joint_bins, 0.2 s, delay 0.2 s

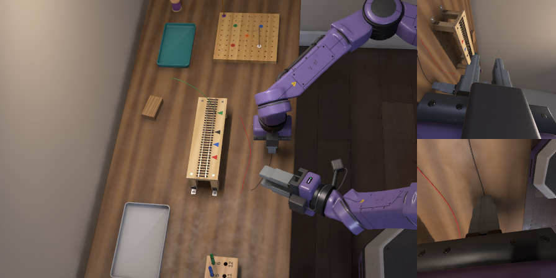R joints 93 27 75 75 68 93 106, 587 -132 12, 0 0 -100, -100 -6 0, 0. L joints 146 1 21 122 -24 60 58, 588 46 183, 89 -42 -20, 12 -20 97, 24. Torso joints 665. Camera 557 600 1281, 14 -50 -85, -99 -12 -9

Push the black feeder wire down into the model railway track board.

141 127 128 124 132 141 114 4 122 110 143 120 150 142 118 65 128
